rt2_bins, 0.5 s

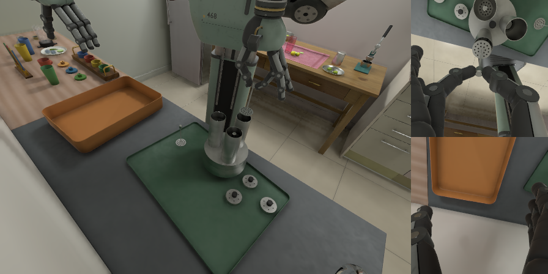R 436 -388 337, 0 0 -100, 0 100 0, 126, tips 0 -75 145, 23 74 147, 0 74 147, -23 74 147. L 388 159 323, 1 6 -100, -17 -98 -7, 6, tips 0 12 144, 23 -78 145, 0 -12 146, -23 -86 142. Base. Camera 852 188 560, -67 -21 -71, -36 93 7

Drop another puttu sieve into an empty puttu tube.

0 128 128 128 128 128 128 0 128 128 128 128 128 128 128 128 128 128 128 128 126 128 120 126 129 128 255 128 128 128 128 128 128 128 128 128 128 128 128 128 128 128
